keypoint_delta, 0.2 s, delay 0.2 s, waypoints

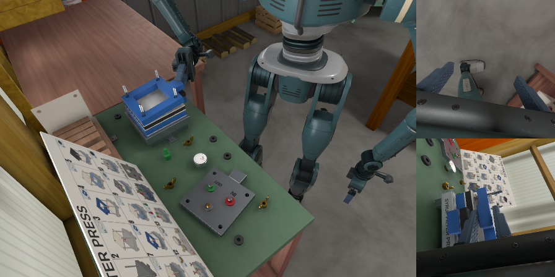R -132 547 717, -17 2 -98, -4 -100 -1, 26. L 521 1037 582, 0 100 1, -61 1 -80, 110. Camera 1533, -5 75 65, 100 7 0

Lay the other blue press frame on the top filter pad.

R497495539500493499501502499 L500500500498500501500501500
